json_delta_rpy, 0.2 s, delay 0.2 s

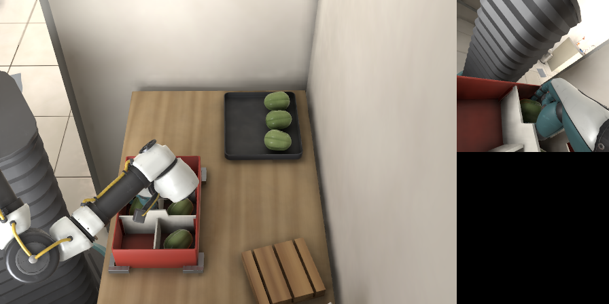R 291 -291 50, 0 12 -99, -40 91 11, 29, tips 13 16 124, 16 76 125, 6 45 63, -11 43 56, -22 42 51. Base. Camera 62 -1088 1140, 34 57 -74, 86 -52 0

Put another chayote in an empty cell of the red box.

{"arm": {"position": {"x": -0.6, "y": 0.2, "z": 0.2}, "grip": 0.15, "thumb": {"thumb_x": 1.6, "thumb_y": 0.1, "thumb_z": -0.1}}}
